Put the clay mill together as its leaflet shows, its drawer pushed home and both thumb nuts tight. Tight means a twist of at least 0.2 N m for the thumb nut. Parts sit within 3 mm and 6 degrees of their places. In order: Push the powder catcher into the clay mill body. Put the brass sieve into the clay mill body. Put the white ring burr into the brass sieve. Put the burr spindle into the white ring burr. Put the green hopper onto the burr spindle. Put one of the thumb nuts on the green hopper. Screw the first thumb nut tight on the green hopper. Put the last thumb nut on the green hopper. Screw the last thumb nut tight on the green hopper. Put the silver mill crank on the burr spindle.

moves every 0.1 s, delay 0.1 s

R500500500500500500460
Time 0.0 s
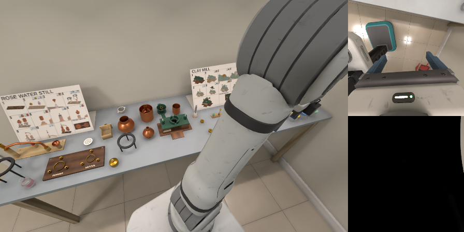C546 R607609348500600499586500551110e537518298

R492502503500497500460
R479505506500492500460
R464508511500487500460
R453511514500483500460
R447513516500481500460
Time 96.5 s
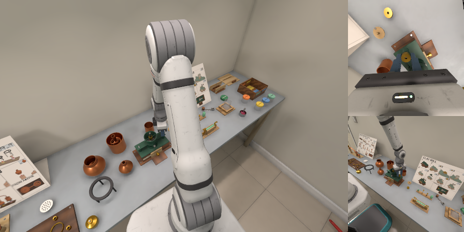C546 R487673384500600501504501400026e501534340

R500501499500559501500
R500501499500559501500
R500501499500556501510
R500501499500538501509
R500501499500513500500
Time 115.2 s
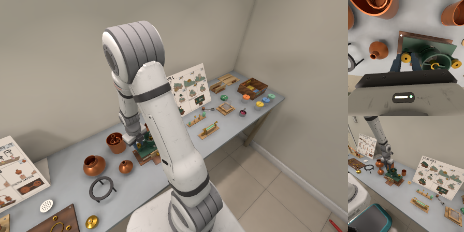C546 R456673362500600500571500570026e484532328

R501500499499559501500
R501500498499560501500
R501500498499559501500
R500500498499559500500
R500500498500559500500
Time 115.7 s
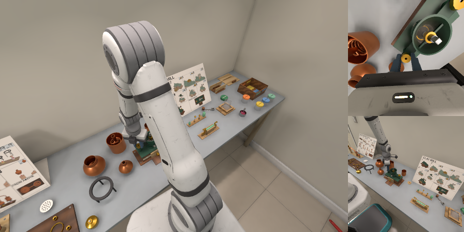C546 R456673362500600500597500475026e484532328

R500501499500559501500
R500501499499559501500
R500501499499559501500
R500501499500559500500
R499501499500559500500
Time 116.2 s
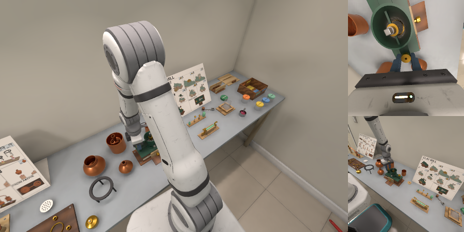C546 R457673362500600500518500402026e484532328

R499501499499559500500
R499501500499555500510
R499501500500537500508
R500501500500513500500
R500500500500481500500
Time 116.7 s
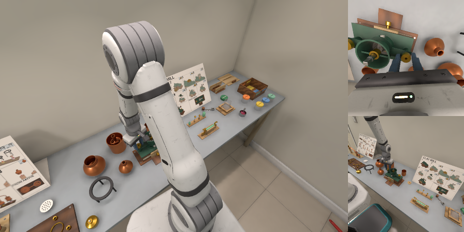C546 R456673362500600500439500421036e484533328

R500499500500456500500
R500499500500443500500
R500500500500441500500
R500500500500441500500
R500500500500441500500
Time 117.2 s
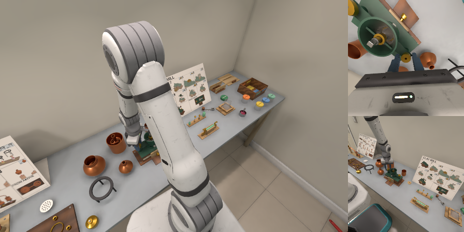C546 R456673362500600500515500401034e484533328

R500499500500441500500
R500500500500441500500
R500500500500441500500
R500500500500441500500
R500499500500441500500
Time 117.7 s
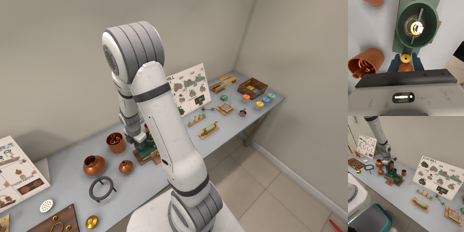C546 R456673362500600500593500463034e484533328

R500500499500441500500
R500500500500441500500
R501500500500441500500
R501500500501441500500
R500500500501441500500
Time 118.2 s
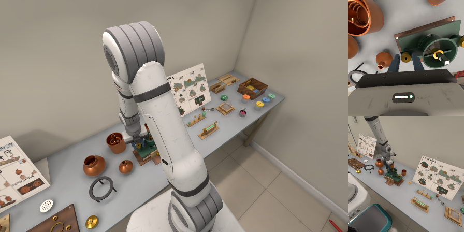C546 R457673362500600499579500561034e484533328

R500500500500441500500
R500500500500441500500
R500500500500441500500
R500499500501441500500
R500499500501441500500
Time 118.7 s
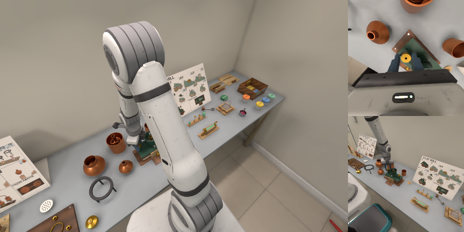C546 R456673362500600499488501599034e484533328

R500500500501441500500
R500500499500441500500
R500500500500441500500
R500500500501442500500
R500500500501441500486
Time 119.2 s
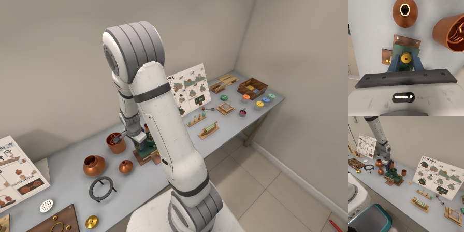C546 R456673362500600500413500549034e484533328

R500500500500441500500
R500499500500445500500
R501500500500464500500
hold
hold
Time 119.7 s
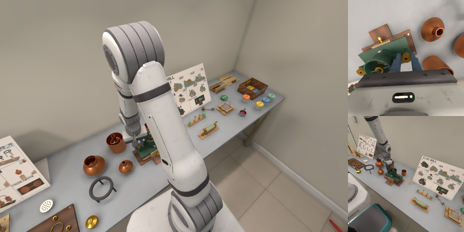C546 R456673362500600500408500460026e484533328

R500500500500500500492
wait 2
R500500500500523500500
R500500500500546500500
R500500500500558500500
R500500500500559500500
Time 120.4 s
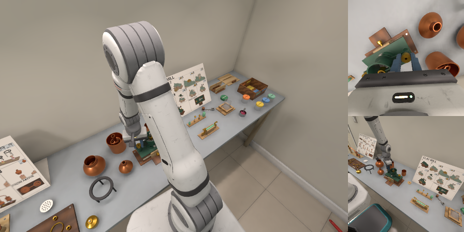C546 R456673362500600500401500488026e484533328

R501500500500559500500
R501500500500559500500
R501500500499559500500
R501500500499559500500
R501500500499559500500
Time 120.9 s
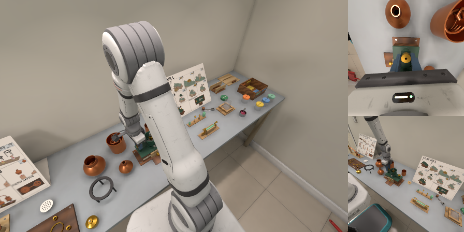C546 R456673362500600500447500585026e484533328

R501500500500559500500
R501500500499559500500
R501500499499559500500
R501500499499559500500
R501500499499559500500
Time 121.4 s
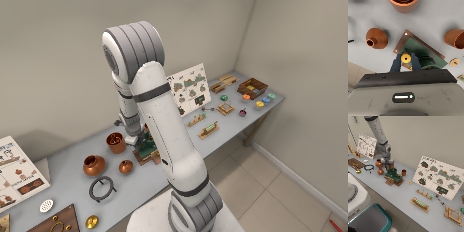C546 R456673362500600500537500593026e484533328

R501500499499559500500
R501500499499559500500
R501500499499559500500
R501500499499559501500
R500500499499559501500
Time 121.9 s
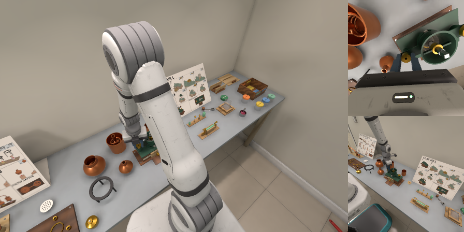C546 R456673362500600500600500506026e484533328

R500500499499559501500
R500500499499559500500
R500500499500559500500
R500500499500559501500
R500500499500559501500
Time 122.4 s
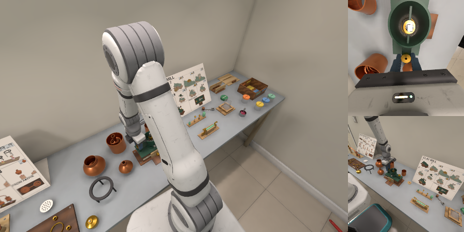C546 R456673362500600500556500417026e484533328

R500500499500559500500
R500500499499559500500
R500500499500559501500
R500500500500556500510
R500500500499537500509
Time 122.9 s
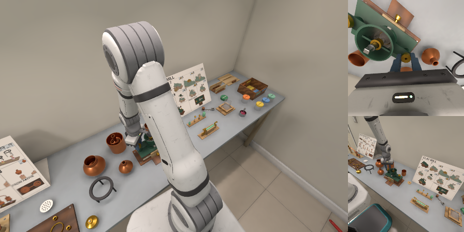C546 R456673362500600501457500410026e484533328

R500500500500513500500
R500500500500481500500
R500500500500456500500
R500500500500443500500
R500499500500441500500
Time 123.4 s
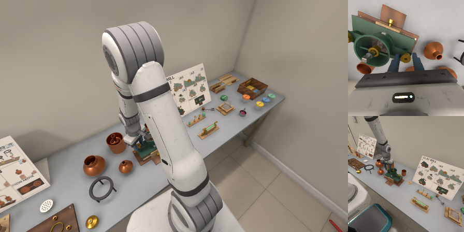C546 R456674362500600500463500407035e484533328

R500499500500441500500
R500499500500441501500
R500500500500441501500
R500500500501441500500
R500500500501441500500
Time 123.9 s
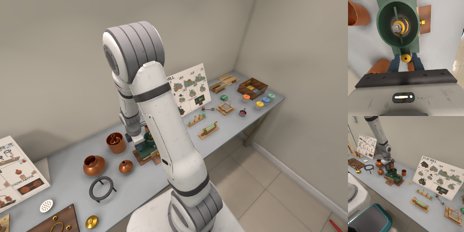C546 R456673362499600500569500428035e484533328

R500500500500441500500
R501500500500441500500
R500500500500441500500
R500499499501441500500
R500499500501441500500
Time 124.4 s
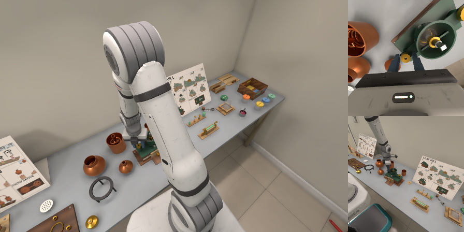C546 R456673362499600500599501512035e484533328

R500499500501441500500
R500500500500441499500
R500500500500441499500
R500500500500441500500
R500500500501441500500
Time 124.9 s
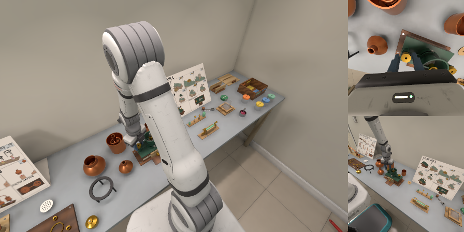C546 R456673362500600500540500592035e484533328

R501500500501441500500
R500499500500441500500
R500499500500442500500
R500500500501441500500
R500500500501441500500
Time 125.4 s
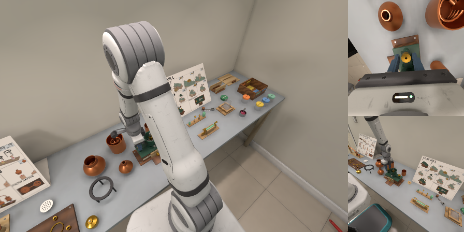C546 R456673362500600500441500581035e484533328

R500500500500441500500
R500500500500441500485
R500500500500441500500
R500499500501445500500
R500499500500464500500
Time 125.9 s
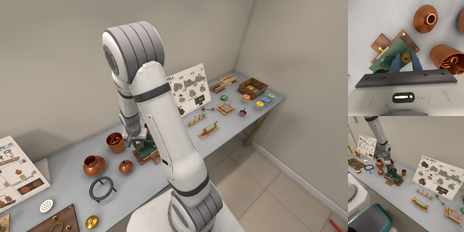C546 R456673362500600500402500480026e484533328

hold
R500499500500498500492
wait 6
R500498500
hold
hold
R501498500500523500500
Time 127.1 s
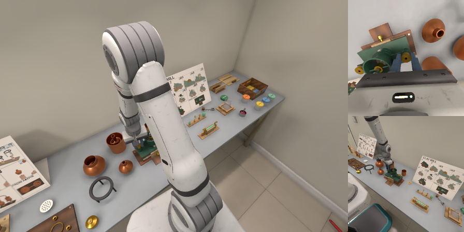C546 R456673362500600500408500460026e484533328

R501498500500546500500
R501498500500558500500
R501498500500558500500
R501498500500558500500
R501498500500559500500
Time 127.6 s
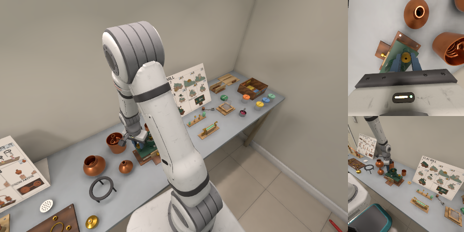C546 R457673362500600500408500539026e484533328

R501498500500559500500
R501498500499559500500
R501498500499558500500
R501499500500559500500
R501499500500559500500
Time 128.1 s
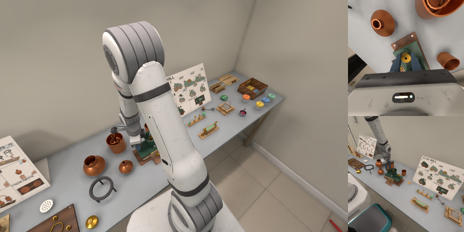C546 R456673362500600500486500599026e484533328

R501499499500559500500
R501499499499558500500
R501499499499558500500
R501499499499559500500
R501499499499559500500
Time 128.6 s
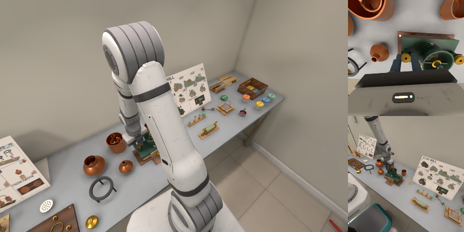C546 R456673362500600500584500554026e484533328

R501499499499559500500
R501499499500559500500
R500499499500559500500
R500499499500558500500
R500499499499558501500
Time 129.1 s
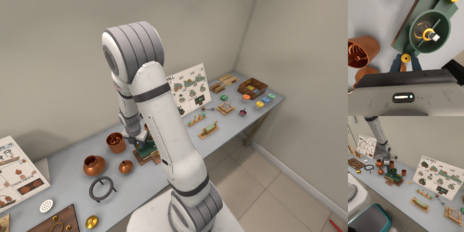C546 R456673362500600500594500465026e484533328

R500499499499559501500
R500499499500559500500
R500499500500559500500
R500499500500559500500
R500499500500559501500
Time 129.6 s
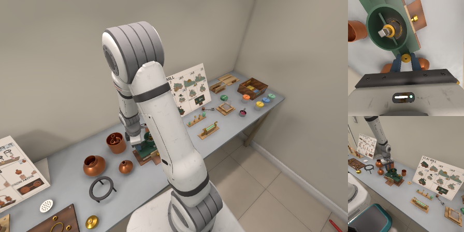C546 R456673362500600500518500402026e484533328

R500499500500558500500
R500499500500555500510
R501499500500537500508
R500499500500513500500
R500500499500481500500
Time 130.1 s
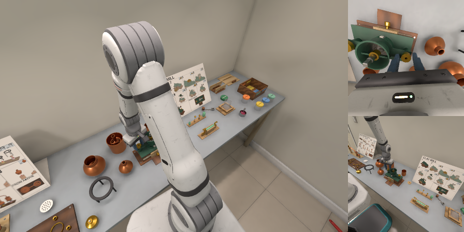C546 R457673362500600500439500421036e484533328

R500500499500456500500
R500500500500443500500
R500499500500441500500
R500500500500441500500
R501500500500441500500
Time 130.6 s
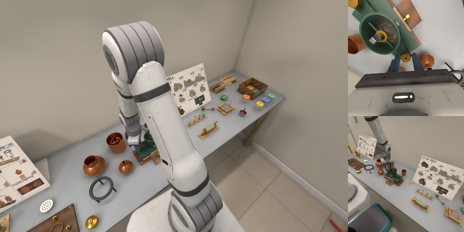C546 R456673362500600500525500403034e484533328

R501500500500441500500
R500500500500441500500
R500500500500441500500
R500500500501441500500
R500499500501441500500
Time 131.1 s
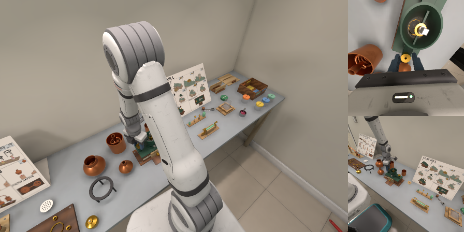C546 R457673362500600500593500463034e484533328

R500499500500441500500
R500500500500441500500
R500500500500441500500
R500500499500441500500
R500499500501441500500
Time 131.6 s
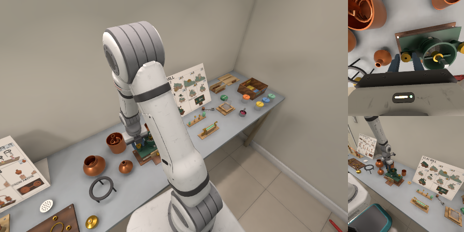C546 R456673362500600499572501569034e484533328

R500500500501441500500
R500500500501441500500
R500500500500441499500
R500500500500441499500
R500500500500441500500
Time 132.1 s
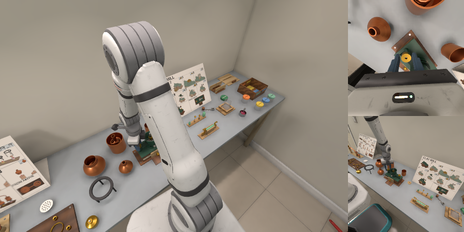C546 R456673362500600500477500597034e484533328

R500500500500441500500
R501499500501441500500
R500499500501441500500
R500500500500441500500
R500500500500441500486
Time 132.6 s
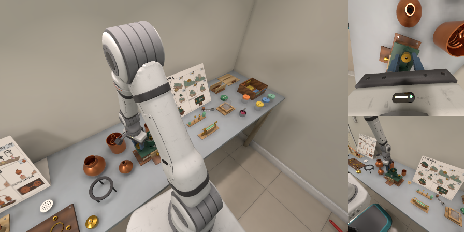C546 R456673362500600500404500530034e484533328

R500500500500442500500
R500499500500445500500
R500500500500464500500
hold
R501500500500498500500
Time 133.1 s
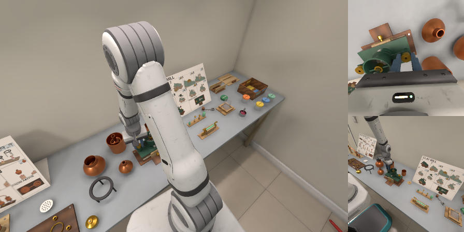C546 R456673362500600500409500458026e484533328

R501500500500500500492
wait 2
R501500500500523500500
R501500500500546500500
R501500500500558500500
R501500500500559500500
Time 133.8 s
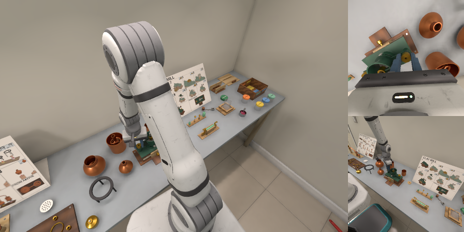C546 R456673362500600500401500486026e484533328

R501500500500560500500
R501500500500560500500
R501500500500560500500
R501500500500560501500
R501500500500560501500
